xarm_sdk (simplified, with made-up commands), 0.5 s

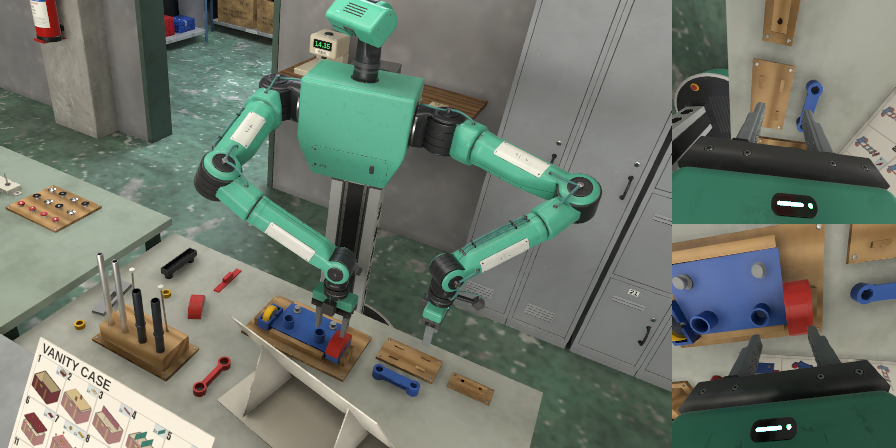R 499 82 117, 1 0 -100, 17 99 0, 62. L 466 341 152, 0 0 -100, 98 -22 0, 50. Base. Camera 1537 269 1141, -82 -16 -55, -26 96 10
right.set_servo_cartesian([498.9, 82.1, 117.2, -179.8, 0.5, 170.3])
right.set_gripper_position(480)
left.set_servo_cartesian([466.1, 340.5, 151.8, 179.9, 0.0, 77.4])
left.set_gripper_position(387)
base.move(0.0, 0.0, 0.0)

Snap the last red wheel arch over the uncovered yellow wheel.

right.set_servo_cartesian([517.4, -32.4, 118.5, -179.4, 0.3, 178.3])
left.set_servo_cartesian([466.4, 339.9, 151.8, 180.0, -0.1, 77.4])
